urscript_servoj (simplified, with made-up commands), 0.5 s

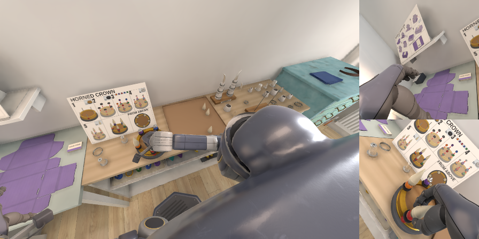R joints 59 35 -105 119 6 -83 52, 401 -93 109, 0 1 -100, 100 10 0, 19, tips 12 29 124, 24 62 125, 6 64 125, -10 43 56, -22 41 51. L joints -81 29 126 141 22 -66 -44, 400 329 264, 54 17 -83, -79 -24 -56, 96, tips 15 12 123, 21 -106 124, 4 -106 125, -13 -107 122, -28 -104 102. Torso joints 622. Base. Head -37 52. Camera 92 -46 697, 50 -37 -78, -60 -80 0
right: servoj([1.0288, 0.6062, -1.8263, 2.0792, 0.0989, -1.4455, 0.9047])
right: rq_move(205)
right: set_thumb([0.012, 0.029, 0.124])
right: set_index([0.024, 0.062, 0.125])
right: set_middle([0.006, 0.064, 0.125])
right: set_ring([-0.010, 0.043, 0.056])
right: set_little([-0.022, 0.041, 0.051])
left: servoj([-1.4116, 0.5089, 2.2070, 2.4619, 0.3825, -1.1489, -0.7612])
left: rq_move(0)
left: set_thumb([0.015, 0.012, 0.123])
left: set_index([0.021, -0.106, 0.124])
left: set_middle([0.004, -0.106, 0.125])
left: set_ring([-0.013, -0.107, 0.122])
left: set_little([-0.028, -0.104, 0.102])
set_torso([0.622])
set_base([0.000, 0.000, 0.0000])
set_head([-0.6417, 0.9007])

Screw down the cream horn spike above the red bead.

right: servoj([0.8150, 0.4680, -1.6697, 2.0258, -0.1265, -1.7058, 1.1478])
right: rq_move(243)
right: set_thumb([0.023, 0.049, 0.117])
right: set_index([0.022, 0.054, 0.122])
right: set_middle([0.006, 0.055, 0.121])
right: set_ring([-0.010, 0.044, 0.056])
right: set_little([-0.021, 0.041, 0.051])
left: servoj([-1.4105, 0.5078, 2.2047, 2.4636, 0.3812, -1.1509, -0.7587])
set_base([0.000, 0.000, -0.0001])
